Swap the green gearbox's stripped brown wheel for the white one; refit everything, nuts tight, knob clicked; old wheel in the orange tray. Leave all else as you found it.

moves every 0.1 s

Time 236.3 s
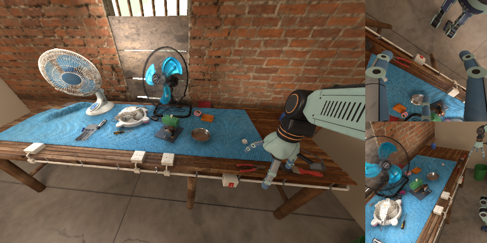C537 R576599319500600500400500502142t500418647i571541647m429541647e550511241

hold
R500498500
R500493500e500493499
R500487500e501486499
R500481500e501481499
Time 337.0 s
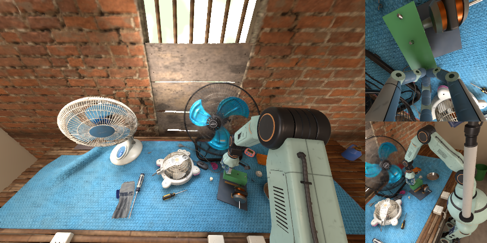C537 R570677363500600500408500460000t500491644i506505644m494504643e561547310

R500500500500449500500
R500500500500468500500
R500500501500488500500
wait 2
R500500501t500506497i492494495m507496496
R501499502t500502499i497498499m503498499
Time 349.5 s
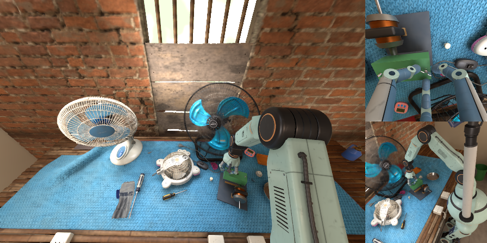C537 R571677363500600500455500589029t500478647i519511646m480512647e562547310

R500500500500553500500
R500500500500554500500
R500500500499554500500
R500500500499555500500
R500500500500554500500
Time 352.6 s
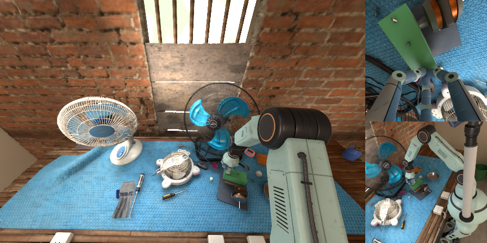C537 R570677363500600500402500480000t500491645i506506645m494503644e561547310

R500500500500449500500t500508496
R500500501500468500500t500507496
R500500501500489500500i493494495m507496496
Rt500506497
hold
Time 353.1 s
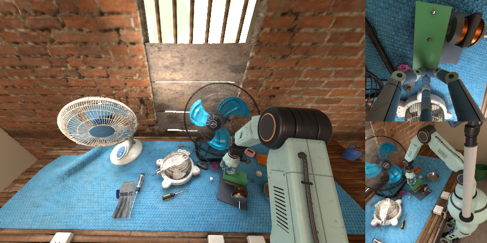C537 R570676363500600500431500428001t500491645i506506645m494504644e561547310

Rt500505498i494495496m506497497
R500500502t500502499i498498499m502499499
R501499502t500499500i501501500m499500500
Rt500497500i503501500m497501500
R500500502501505500500t500495500i504502500m495502500
R500500501500524500500t500488501i512504501m488506501
R500500500500543500500t500490501i514504501m486506502
R500501500500552500500t500493501i510503501m487506502
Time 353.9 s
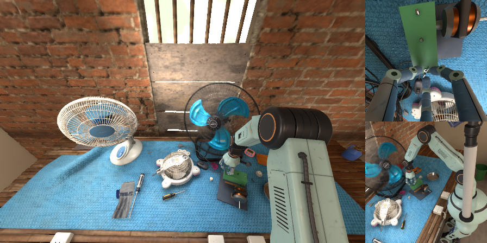C537 R570676363500600500410500456022t500480646i516511646m484510645e561547309

R500500500500554500500i504501500m494503501
R500500500500554500500t500499500m500501500
R500500500500554500500i499499500m503499500
R500500500500554500500
R500500500500553500500
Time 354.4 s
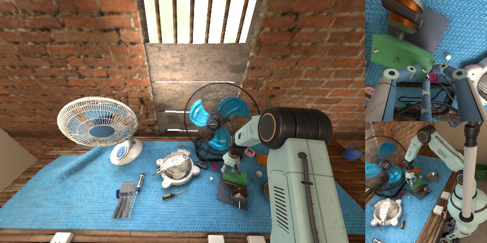C537 R570676363500600501416500554029t500478646i520511646m480512647e561547309

R500500500500555500500
R500500500500555500500
R500500500500553500500
R500500500500554500500
R500500500500555500500
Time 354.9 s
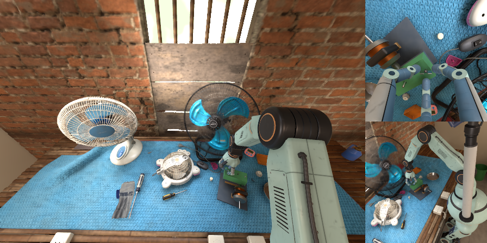C537 R570676363500600500494500600028t500478646i519511646m481511646e561547309

R500500500500554500500
R500500500500554500500
R500500500500550500500
R500500500500532500500
R500500500501511500500
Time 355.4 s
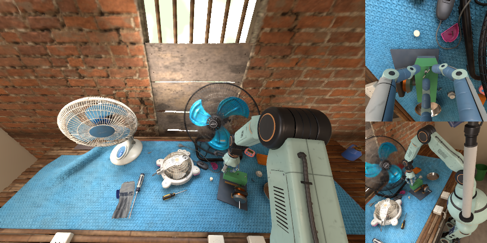C537 R570676363500600500580500559028t500478646i519511646m481511646e561547310

hold
hold
R501500501499498500500t500505500i495498500m505497500
R502500501499497501500i496498500m504498500
Rt500504499i495497498m506496498
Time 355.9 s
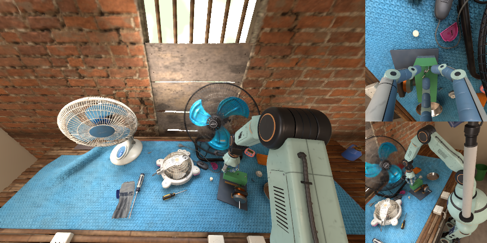C537 R571676363500600500580500560024t500480646i518510646m483510647e562547310

R501501500t500504500i497498500m504498500
Rt500504500i497498500m504498500
R500500500500496500500i498499501
R500500501500477500500t500504500i497498500m504498500
R499500501500457500500i496498500
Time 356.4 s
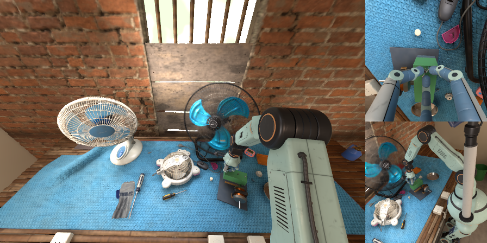C537 R571676363500600500575501566013t500486646i513508646m488507646e562547310

R499500500500448500500t500502499i496497498m504498498
R499500500500446500500t500507496i490492494m510494494
R499500499500445500500t500512494i484488490m515491491
R499500499500447500500m513492492
R499499499500447501500i489491493
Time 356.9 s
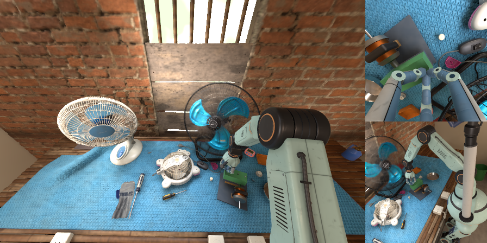C537 R570677363500600500476500597000t500491645i506506644m495503644e561547310

R499499499500446501500i489491492
R500500499500446500500
R500500499500447500500t500510495
R500499499500446500500
R500499499500446500500
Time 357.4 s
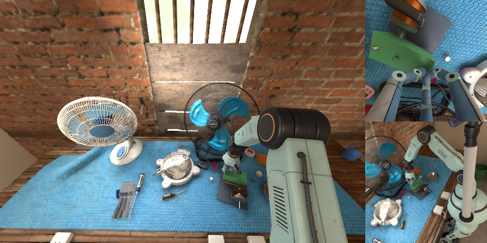C537 R570676363500600500405500530000t500491645i506506644m495503644e561547310

R500500499500446500500
R500500499500445501500
R501500500500445501500t500509495i490491493m510494494
R501500500500450500500
R500500500500470500500
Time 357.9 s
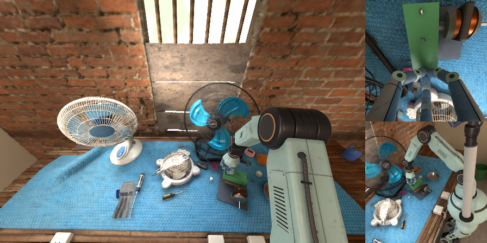C537 R570677363500600499419499441000t500492645i506506644m495504644e561547310

R500500500500490500500i490492493
Rt500508496m509494495
Rt500506497i493493495m507496496
R500500501t500503499i496496498m504498498
R500499502501500500500t500501499i499499499m501499499
R501499502t500499500i501500500m499500500
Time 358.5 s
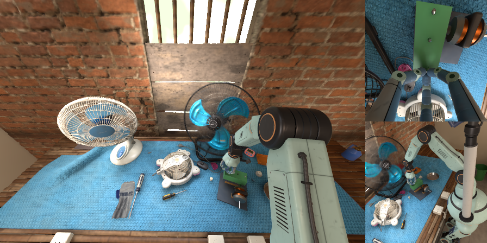C537 R570676363500600500431500428002t500490645i507507645m494505644e561547310

Rt500497500i502501500m497501500
R500500501500504500500t500495500i504501500m496502500
R500500501500523500500t500489500i511504500m488505501
R501500500500544500500t500490501i514504501m485506502
R501500500500552500500i509503501m485506502
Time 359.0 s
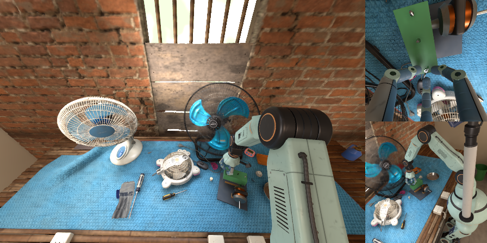C537 R570676363500600500406500465026t500480646i518511646m482511646e562547309

R500500500500555500500i503501501m489504501
R500500500500555500500m498501500
R500500500500554500500t500499500m503499500
R500500500500553500500i500499500
R500500500500554500500m503499500
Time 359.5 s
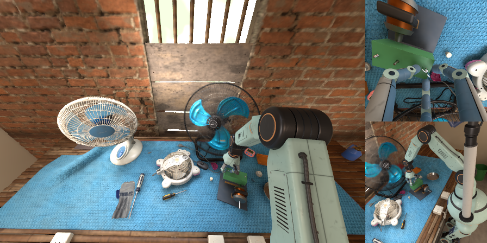C537 R570676363500600501416500554030t500478646i519512646m479512646e561547309

R500500500500555500500
R500500500500554501500
R500500500500555501500
R500500500500554500500
R500500500500555500500
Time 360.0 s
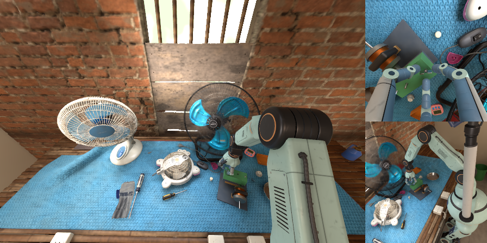C537 R570676363500600501515499599029t500477646i520511646m480512646e562547309

R500500500500555500500
R500500500500554500500
R500500500500551500500
R500500500500531500500
R500500500500510500500
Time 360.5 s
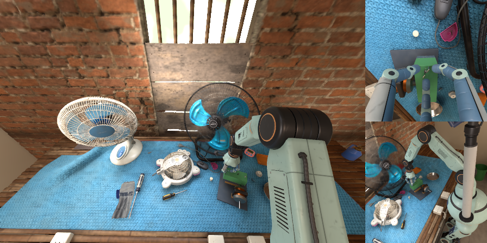C537 R570676363500600500581500559029t500477646i520511646m480512646e562547309

hold
hold
R500501500500499500500t500504500i496498500m504498500
R501501500500497500500
Rt500504500i496498500m504498500
Rt500504500i496498500m504498500
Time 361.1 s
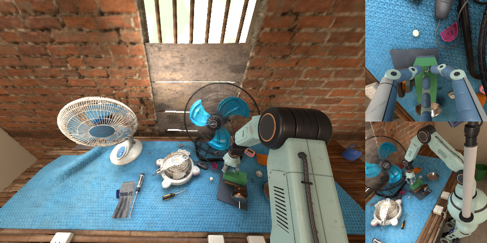C537 R571676363500600500580500561022t500481646i516509647m483510646e562547310

Rt500504500i496498500m504498500
R500500500500497500500t500504500i496498500m504497500
R500500501500480500500t500504500i496498500m504497500
R500500501500462500500t500504500i500499500m504497500
R499501500500455500500t500501500i498498499m501499499
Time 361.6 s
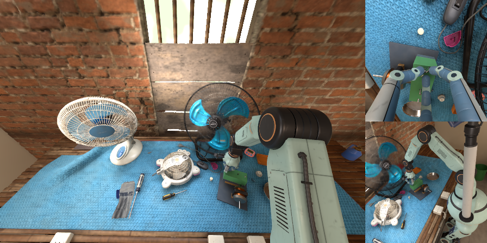C537 R571676364500600501558499582011t500487646i512509647m489506647e562547310

R499501499500454500500t500503498i493494496m505497497
R499500499499454500500t500507495i488491492m510494493
R499500499499454500500t500512494i483488489m515492491
R499500500500453500500t500510495i487490492m512493493
R499500500500452500500t500508496
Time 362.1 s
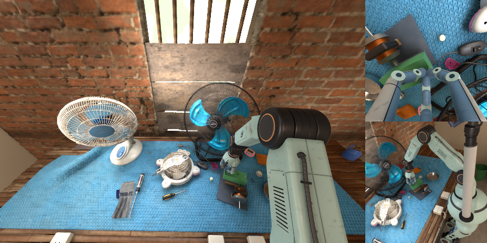C537 R570677363500600500482500598000t500491644i506505643m494504643e561547310

R499500499500453500500
R499500499500457500500t500508496
R500498500500473500500
R500497500500491500500t500509496
Rt500507497i492494495m509495495
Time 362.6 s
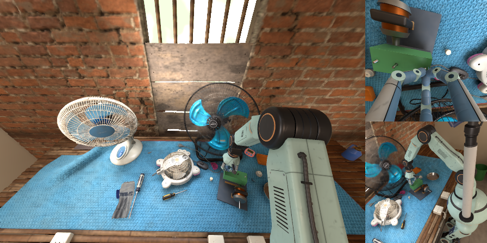C537 R570676363500600500423500564000t500491645i505505644m494503644e561547309

Rt500505497i494495496m507496496
hold
hold
R500494500t500506497
R498488500500498500500
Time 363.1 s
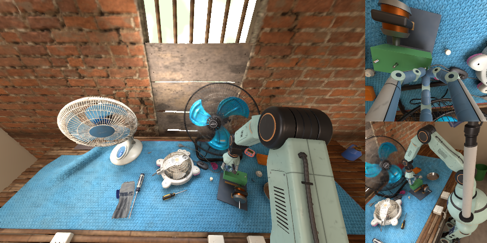C537 R570675363500600500423500564000t500490645i506505644m493503644e561546309

R491486499500490500500
R482489497500480500500
R471497496500469500500
R464504496500461500500
R461508495499457500500t500508497i492494495m509495495
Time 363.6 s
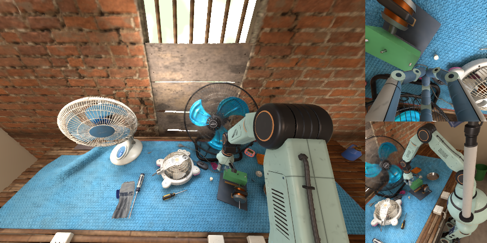C537 R558672362500600500403500524000t500490645i506505644m493503644e555543307

R460509495500457501500t500509496i490493494m510495494
R460511495500456501500t500510495i489492492m512494492
R461515494500457500500
R464526495500461500500t500510495i488492492m512493492
R470538496500467501500
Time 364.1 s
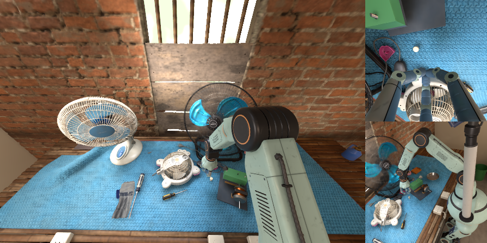C537 R537680359501600500416500446000t500491645i505504644m494503644e543547310

R480545497500478501500
R489548498500488501500
R496544499i489492492
R500535500501499500500
R500522500
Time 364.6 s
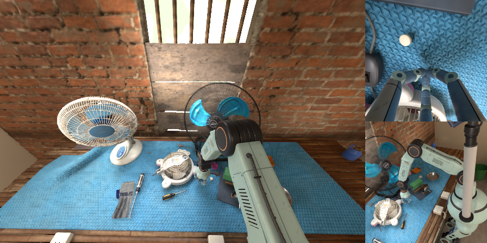C537 R531703358500600499430499428000t500491645i505504644m494503644e538564320

R500513499
R500506500t500506497i493495496m508496496
hold
hold
hold
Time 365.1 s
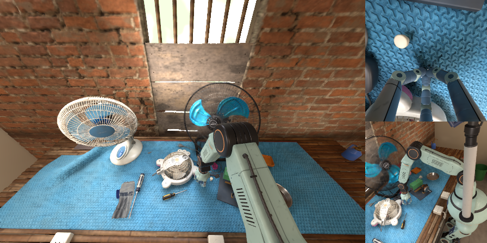C537 R531707358500600500430500428000t500491645i506505645m494504645e538567321

Rt500505498i495496497m506497497
Rt500502499i498498499m502499499
Rt500499500i501501500m499501500
Rt500497500i503502500m497502500
Rt500495500i504502500m496502500
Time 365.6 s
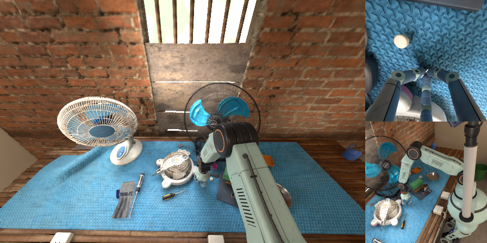C537 R531707358500600500430500428005t500488646i507506645m492505645e538567321

Rt500487500i511505501m490506501
Rt500489500i511505501m490506501
Rt500493500i509504501m492505501
Rt500498501i505502501
Rm498501501
hold
